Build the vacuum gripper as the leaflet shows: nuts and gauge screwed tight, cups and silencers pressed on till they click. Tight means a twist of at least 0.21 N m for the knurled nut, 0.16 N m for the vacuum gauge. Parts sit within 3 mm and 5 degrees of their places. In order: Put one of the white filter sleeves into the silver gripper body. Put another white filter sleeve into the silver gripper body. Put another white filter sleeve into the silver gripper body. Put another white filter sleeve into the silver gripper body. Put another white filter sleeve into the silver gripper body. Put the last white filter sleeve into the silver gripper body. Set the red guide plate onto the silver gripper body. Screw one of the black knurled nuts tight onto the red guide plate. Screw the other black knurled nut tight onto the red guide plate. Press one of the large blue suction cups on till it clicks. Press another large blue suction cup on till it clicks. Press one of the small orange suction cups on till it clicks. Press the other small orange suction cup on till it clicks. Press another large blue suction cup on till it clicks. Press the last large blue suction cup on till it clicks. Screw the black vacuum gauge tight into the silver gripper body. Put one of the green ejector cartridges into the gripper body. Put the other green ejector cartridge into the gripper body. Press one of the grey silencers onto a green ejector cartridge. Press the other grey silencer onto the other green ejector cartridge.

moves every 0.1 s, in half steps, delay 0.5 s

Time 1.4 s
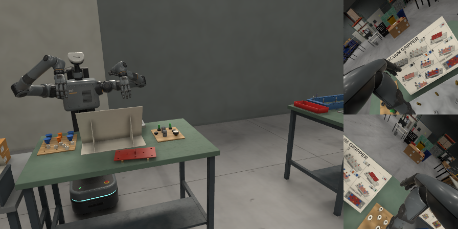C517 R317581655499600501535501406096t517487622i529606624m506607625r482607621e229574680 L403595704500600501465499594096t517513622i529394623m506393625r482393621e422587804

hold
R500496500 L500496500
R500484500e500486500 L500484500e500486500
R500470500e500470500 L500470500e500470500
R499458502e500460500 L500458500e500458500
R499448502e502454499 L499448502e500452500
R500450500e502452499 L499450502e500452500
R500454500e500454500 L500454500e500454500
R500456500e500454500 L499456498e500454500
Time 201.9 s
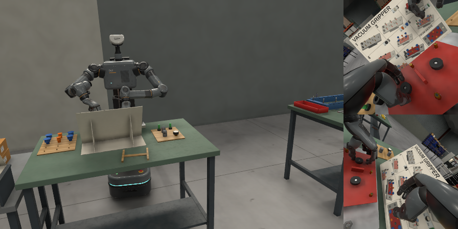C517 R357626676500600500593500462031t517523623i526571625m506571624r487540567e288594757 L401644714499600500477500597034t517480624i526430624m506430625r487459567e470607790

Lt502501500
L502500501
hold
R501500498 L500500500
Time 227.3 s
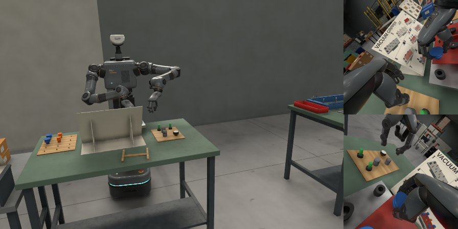C517 R414640707500600500562501421033t517521624i526570625m506571625r486542556e317612761 L455625703500600499546500589038t517480624i526426625m506426625r487459566e498569808

hold
Rt500510498i500495499m500495499
R499506498t500501500i500499500m500499500
R499504498t500499500i500501500m500501500
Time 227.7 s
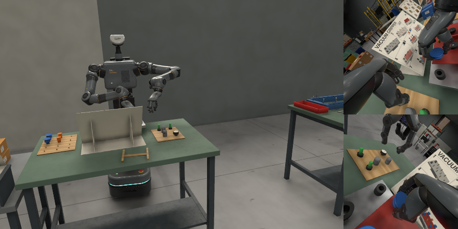C517 R414641707500600500562500421033t517520624i526570625m506570624r486542556e318612761 L455625703500600499546500589038t517480624i526426625m506426625r487459566e498569808

Rt500499500i500502500m500502500
R498502501t500499500i500503500m500503500
R498496501t500498500i500503500m500503500
R498476501t500493500i501509500m500508500r500499503
R494458500t500490500i501513500m500512500r500499505
R463456494500502500500t500492500i501511500r500500506
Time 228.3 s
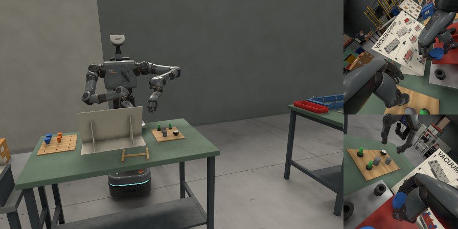C517 R414641707500600500562500421036t517518624i526571625m506571624r486542556e318612761 L455625703500600499546500589038t517480624i526426625m506426625r487459566e498569808

R430466489500506500500t500496500r500499506
R406486485500508500500r500499505
R394502485500508500500r500499504e421502523
R394510485500508500500
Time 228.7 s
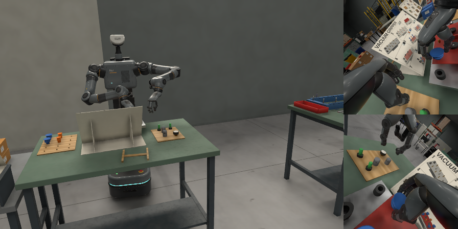C517 R414638707500600500562501421046t517514624i526577625m506577624r487542558e317612761 L455625703500600499546500589038t517480624i526426625m506426625r487459566e498569808

R396514484500508500500
R396516484501508502500
R396516484501508502500
R395514482500508500500
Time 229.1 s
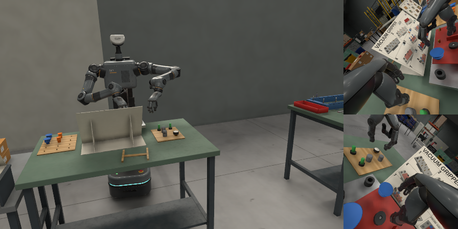C517 R395633704500600500558500418060t516508624i527585625m506585624r487541565e304612764 L455625703500600499546500589038t517480624i526426625m506426625r487459566e498569808

R393516483500508500500
R394518485500508500500
R396518484500508500500
R397518484501508502500
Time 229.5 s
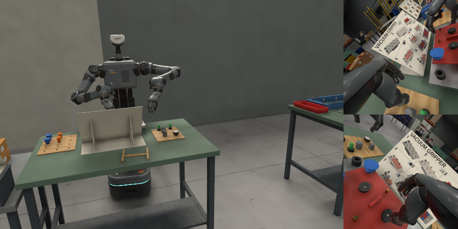C517 R375636701500600500553500415060t516508624i527585625m506585624r487541566e291612770 L455625703500600499546500589038t517480624i526426625m506426625r487459566e498569808

R397520484501508502500
R395522482500508500500
R395522482500508500500
R394522485500508500500
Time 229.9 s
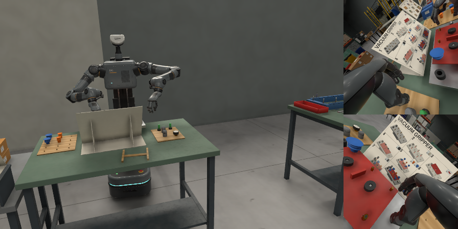C517 R349640696501600500547500412060t516508624i527585625m506585624r487541566e275609781 L455625703500600499546500589038t517480624i526426625m506426625r487459566e498569808

R396522484501508502500
R397522484501508502500
R397522484500508500500
R406520485500508500500
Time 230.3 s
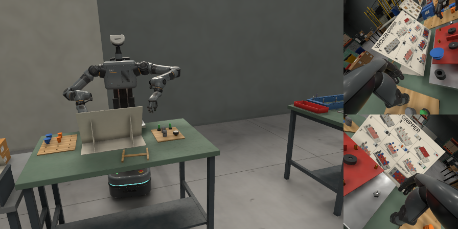C517 R329644693500600500543500410060t516508624i527585625m506585624r487541566e268606787 L455625703500600499546500589038t517480624i526426625m506426625r487459566e498569808

R413520488500508500500e486482508
R426518488498506501500
R441516492498504501500
R458518493501504502500
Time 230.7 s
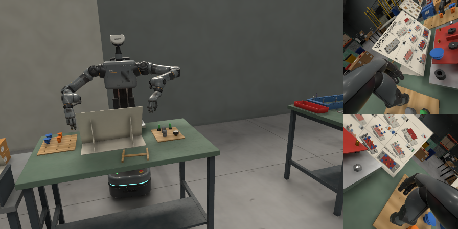C517 R303650689500600501537500407060t516508624i527585625m506585624r487541566e261601794 L455625703500600499546500589038t517480624i526426625m506426625r487459566e498569808

R474520497
R489514499
hold
hold
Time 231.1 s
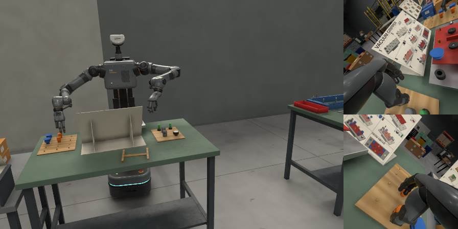C517 R287654686501600500533500405060t516508624i527585625m506585624r487541566e259598796 L455625703500600499546500589038t517480624i526426625m506426625r487459566e498569808

hold
R501510502t500504500i500496500m500495501
R499520504498500499500
R499526502t500504500i500496500m500495500
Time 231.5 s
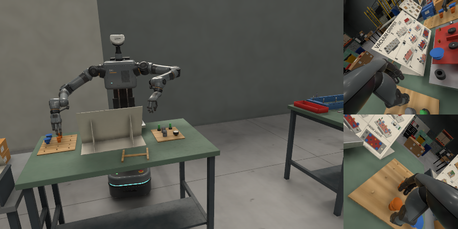C517 R284657686500600501532501405060t516508624i527585625m506585624r487541566e259599795 L455625703500600499546500589038t517480624i526426625m506426625r487459566e498569808

R500522500t500504500i500496500m500497500
R502512499t500501500i500499500
Rt501507499i500496499m500496499r500500499
Rt500499500i500499500m500499500r500499500
Rt500506499i500496499m500496499r500500499
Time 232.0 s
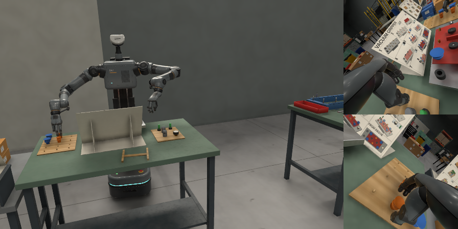C517 R284659686500600500532500405054t517511624i527582625m506581625r487541566e260600796 L455625703500600499546500589038t517480624i526426625m506426625r487459566e498569808

Rt500501500i500498500m500498500r500500501
Rt500508500i499492500m500492500
Rt500511500i499489500m500489500
Ri499489500m500489500
Rt500510500i499490500m500495500
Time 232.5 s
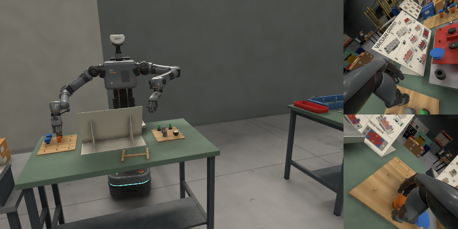C517 R284662686500600499532499405046t517515623i526578625m506577624r487540566e260601796 L455625703500600499546500589038t517480624i526426625m506426625r487459566e498569808

Rt500497500i500496500m500501500
Rt500501500i500500499m500498500
Rt501507498i500498499m500495498r500500498
Rt501511497r500500497
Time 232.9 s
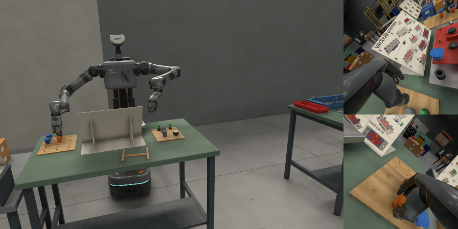C517 R284662686500600499532499405025t517525623i525567624m506567624r487541567e260601796 L455625703500600499546500589038t517480624i526426625m506426625r487459566e498569808

Rt501509498
Rt501509498i500497499m500495498r500500497
R500496500t501510498i500495499m500494498r500500497
R500478500
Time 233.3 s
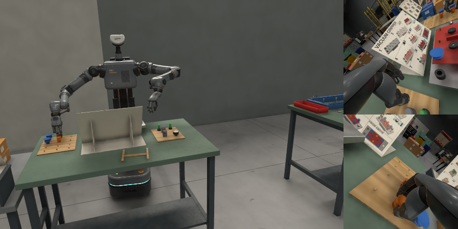C517 R284662686500600499532499405025t517524624i525565624m506566625r487541567e260601796 L455625703500600499546500589038t517480624i526426625m506426625r487459566e498569808

R505458503t501511497i500494499m500493498r500500497
R531446512500496500500t501512497m500492498
R556444521501490502500
R580456531502486501500r500501497
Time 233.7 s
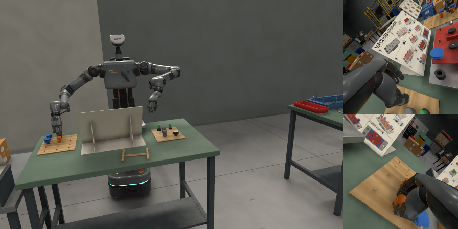C517 R284661686500600499532499405022t517527623i525565624m506566624r487541563e260601796 L455625703500600499546500589038t517480624i526426625m506426625r487459566e498569808

R594468535502484499500t501514497i500494498m500492497
R598474536500482500500t501515496i499493498m500491497
R600474536500482500500t501516496r500501499
R600474536502482499500
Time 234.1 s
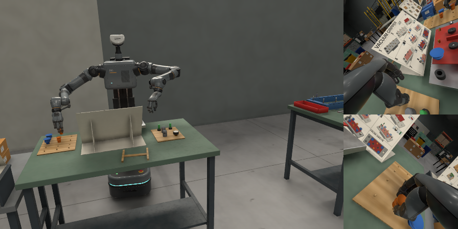C517 R290651688500600499535499406021t517527623i525564624m506565625r487541560e258598797 L455625703500600499546500589038t517480624i526426625m506426625r487459566e498569808

R598474536502482499500r500501499
R598474538499482498500
R600472538499482498500
R598474536502482499500
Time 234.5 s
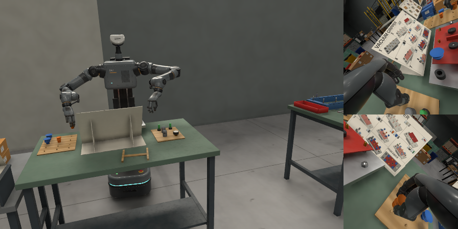C517 R311644696499600500546500411021t517527623i525564624m506565625r487542557e258598798 L455625703500600499546500589038t517480624i526426625m506426625r487459566e498569808

R598474536502484499500
R598478536500484500500
R600482536500482500500
R602486537502482499500
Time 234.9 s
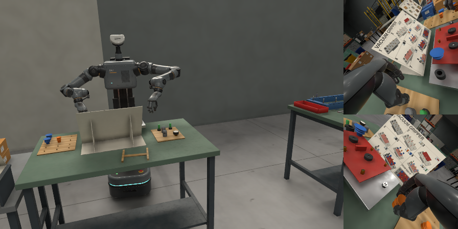C517 R329639704500600500556500417021t517527623i525564624m506565625r486543556e260600795 L455625703500600499546500589038t517480624i526426625m506426625r487459566e498569808

R598492536502482499500
R591494534499484498500
R584496532499486498500
R570498528500486500500
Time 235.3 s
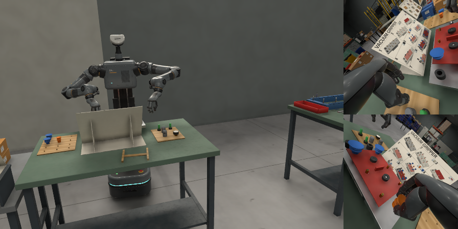C517 R351634712499600500566500425021t517527623i525564624m506565625r486543556e266603787 L455625703500600499546500589038t517480624i526426625m506426625r487459566e498569808

R556500521500490500500
R535512513501494498500
R516522506
R505518503500498500500
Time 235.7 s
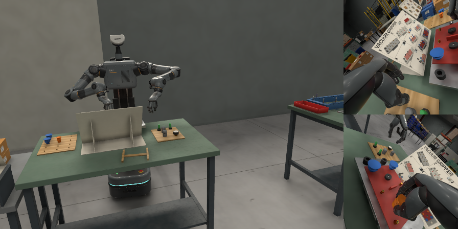C517 R372632720500600500575500434021t517527623i525564624m506565625r486543556e276607778 L455625703500600499546500589038t517480624i526426625m506426625r487459566e498569808

R501506502
hold
hold
R500500500
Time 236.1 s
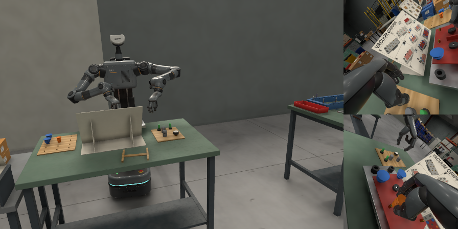C517 R382634724500600500580501439021t517527623i525564624m506565625r486543556e283610773 L455625703500600499546500589038t517480624i526426625m506426625r487459566e498569808

R500504500
R501506502
R501508502
R500510500
R500510500
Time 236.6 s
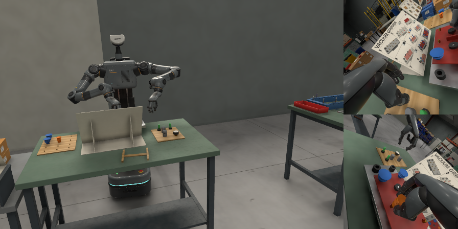C517 R382635724500600500580500440021t517527623i525564624m506565625r486543556e284611774 L455625703500600499546500589038t517480624i526426625m506426625r487459566e498569808

R500510500
R500510500
R500510500
R500510500
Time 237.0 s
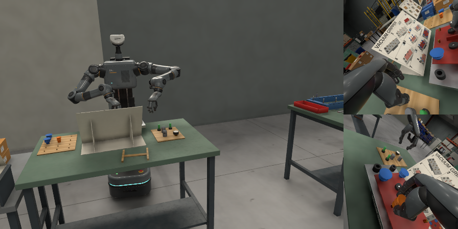C517 R383637724500600500580501440021t517527623i525564624m506565625r486543556e284611774 L455625703500600499546500589038t517480624i526426625m506426625r487459566e498569808

R500510500
R500510500
R500510500
hold
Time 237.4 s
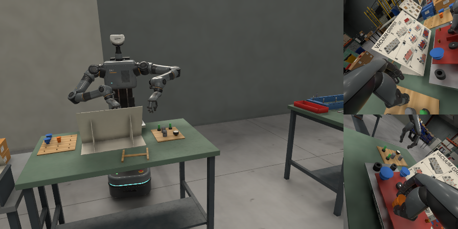C517 R383639724500600500580500440021t517527623i525564624m506565625r486543556e284612775 L455625703500600499546500589038t517480624i526426625m506426625r487459566e498569808

R499500498
hold
hold
R500502500
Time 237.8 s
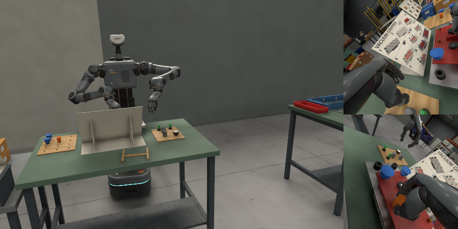C517 R383641724500600500580500440021t517527623i525564624m506565625r486543556e284612776 L455625703500600499546500589038t517480624i526426625m506426625r487459566e498569808

hold
hold
Rm500492497
R500500500t501508498i500497499m500496498
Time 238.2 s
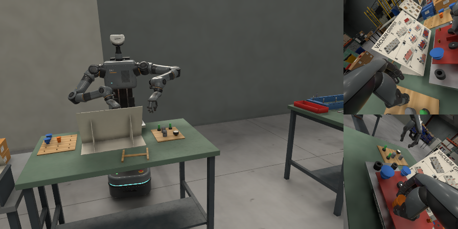C517 R383641724500600500580500440021t517526623i525563624m506564625r486543556e284612776 L455625703500600499546500589038t517480624i526426625m506426625r487459566e498569808

Rt500499500i500501500m500500501
R500498500m500501500
R500496500t500499500i500502500m500502500
Rt500499500i500502500m500502500
R500492500t500497500i500504500m500503500
R498474499t500491500i501510501m500510500r500499504
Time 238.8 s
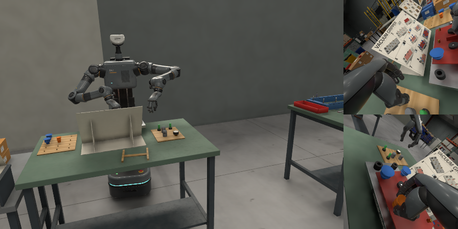C517 R383641724500600500580500440022t517526623i525564624m506565624r486543556e284612776 L455625703500600499546500589038t517480624i526426625m506426625r487459566e498569808

R491458496500502500500t500490500i501511501m500511500r500498506
R465460481500508500500t500493500i501509500r500498508
R437470462500512500500t500498500r500499506
R417490451500514500500r500500504
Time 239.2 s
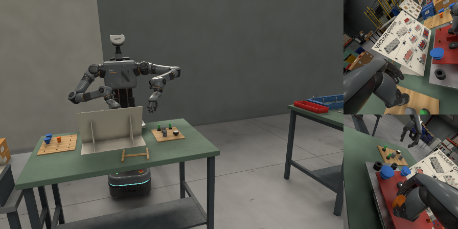C517 R383640724500600500580500440026t517524624i525566624m506567625r486543556e284612776 L455625703500600499546500589038t517480624i526426625m506426625r487459566e498569808

R409506445500516500500i500501500
R407518444500518500500r500500502
R407522446500518500500
R409524445500518500500
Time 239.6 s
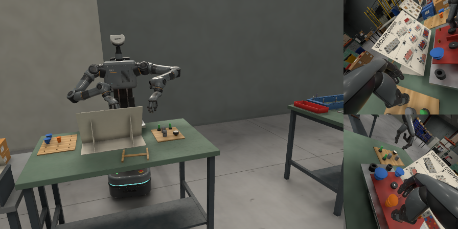C517 R378632721500600500578500437046t517515624i526577625m506578625r487541563e282610774 L455625703500600499546500589038t517480624i526426625m506426625r487459566e498569808

R409524445500518500500
R409524445500518500500
R410524447499516502500
R409524445499516502500
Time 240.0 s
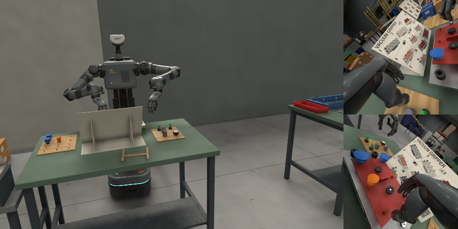C517 R358634709500600500569500428046t517515624i526578625m506578625r487541566e273606779 L455625703500600499546500589038t517480624i526426625m506426625r487459566e498569808

R409524445500518500500
R410524447500518500500
R410524447498518501500
R410524447498516501500
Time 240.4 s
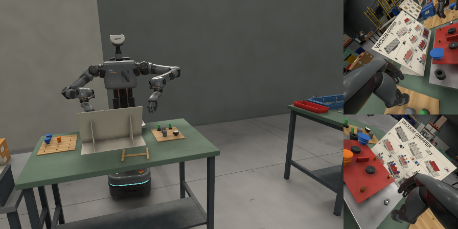C517 R339640697500600501559500419046t517515624i526578625m506578625r487541567e267603784 L455625703500600499546500589038t517480624i526426625m506426625r487459566e498569808

R412524446500516500500
R419520450500516500500
R427520455498516501500
R437518462498512501500
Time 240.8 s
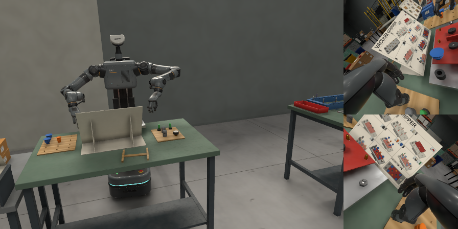C517 R319645685500600501548501413046t517515624i526578625m506578625r487541567e265601785 L455625703500600499546500589038t517480624i526426625m506426625r487459566e498569808

R450518471498510501500
R465518479
R478520488501504502500
R490512493
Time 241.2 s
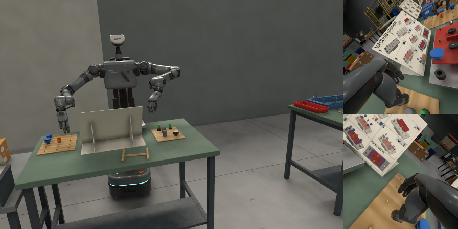C517 R298651672500600501536501407046t517515624i526578625m506578625r487541567e267600781 L455625703500600499546500589038t517480624i526426625m506426625r487459566e498569808

R498506499
R500500500498500501500
hold
R501500502
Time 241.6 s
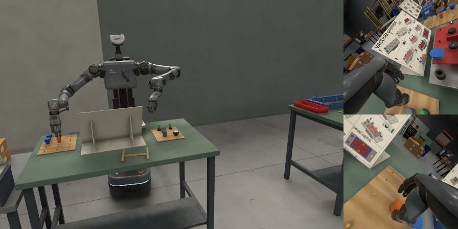C517 R290655667500600501531501405046t517515624i526578625m506578625r487541567e269600777 L455625703500600499546500589038t517480624i526426625m506426625r487459566e498569808

R501512502
R501524502498500501500
R501528502
R499524502
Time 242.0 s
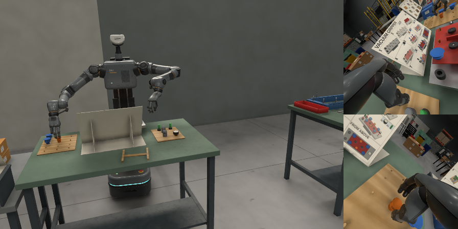C517 R290656667500600500531500405046t517515624i526578625m506578625r487541567e270600777 L455625703500600499546500589038t517480624i526426625m506426625r487459566e498569808

R500514500
hold
hold
hold
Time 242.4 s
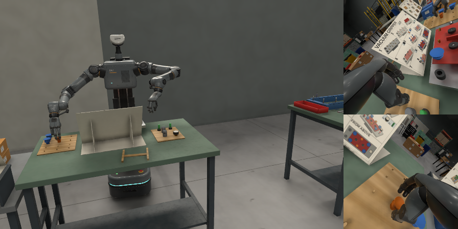C517 R290660667500600500531500405046t517515624i526578625m506578625r487541567e270601778 L455625703500600499546500589038t517480624i526426625m506426625r487459566e498569808

Rt500506500i499495500m500494500
Rt500511500i499489500m500488500
Rt500512500i499488500m500487500
Rt500511500i499488500m500488500
Rt500504500i499495500m500494500
Rt500500499i500499500m500498499
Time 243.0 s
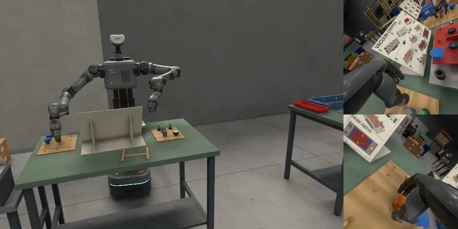C517 R290662667500600499531500405046t517515624i526578625m506578625r487541567e271602778 L455625703500600499546500589038t517480624i526426625m506426625r487459566e498569808

Rt501507498i500499499m500496498r500500499
Rt501514496i500496498m500494497r500500497
Rt502518495i499493497m500492496
Rr500500497
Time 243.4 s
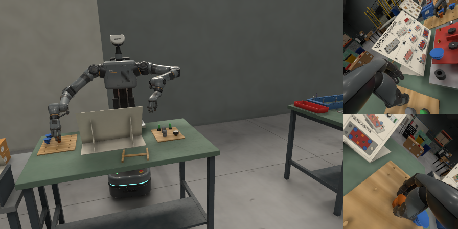C517 R290662667500600499531500405023t517526624i525565625m506566626r487541567e271602778 L455625703500600499546500589038t517480624i526426625m506426625r487459566e498569808

Ri499492498m500490496r500500497
Rt501516496r500500497
Rr500500497
Rr500500497
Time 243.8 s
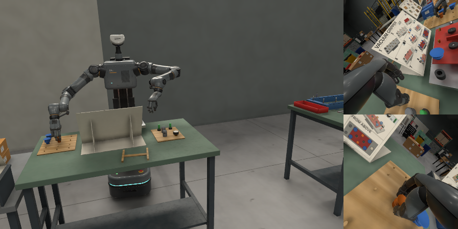C517 R290662667500600499531500405022t517526623i525565624m506565625r487541566e271602778 L455625703500600499546500589038t517480624i526426625m506426625r487459566e498569808

hold
R500488500m500491497r500501497
R501466502
R516450506500498500500
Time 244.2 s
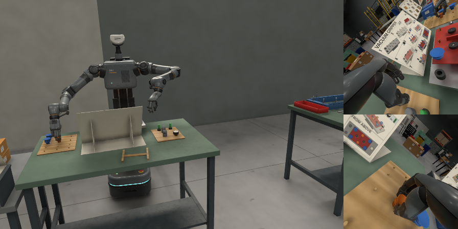C517 R290662667500600499531500405021t517527623i525564624m506565624r487541562e271602778 L455625703500600499546500589038t517480624i526426625m506426625r487459566e498569808

R542444515500496500500r500501499
R569450524500492500500
R589462528502488499500
R598472530502488499500
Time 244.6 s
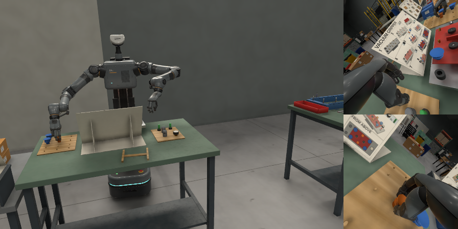C517 R290660667500600499531500405021t517527623i525564624m506565625r487541558e270601778 L455625703500600499546500589038t517480624i526426625m506426625r487459566e498569808

R601474531500488500500
R601476531500486500500
R601474531502486499500
R601474533502488499500
